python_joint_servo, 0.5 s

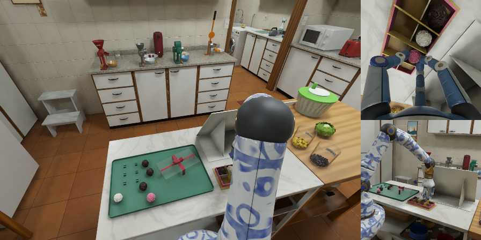R joints 20 24 -16 106 9 52 -39, 426 -241 41, 0 1 -100, 100 -3 0, 14, tips 0 -34 146, 5 1 148, -6 1 147. Torso joints 493. Base. Camera 24 131 651, 77 -19 -61, -24 -97 0
arm.servo_j([0.354, 0.417, -0.285, 1.850, 0.150, 0.900, -0.679])
arm.gripper.move(0.014)
arm.move_thumb(0.000, -0.034, 0.146)
arm.move_index(0.005, 0.001, 0.148)
arm.move_middle(-0.006, 0.001, 0.147)
torso.move(0.493)
base.move(0.000, 0.000, 0.000)

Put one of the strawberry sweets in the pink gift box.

arm.servo_j([0.355, 0.421, -0.283, 1.854, 0.152, 0.891, -0.681])
arm.gripper.move(0.025)
arm.move_thumb(0.000, -0.044, 0.146)
arm.move_index(0.008, 0.004, 0.148)
arm.move_middle(-0.009, 0.005, 0.147)
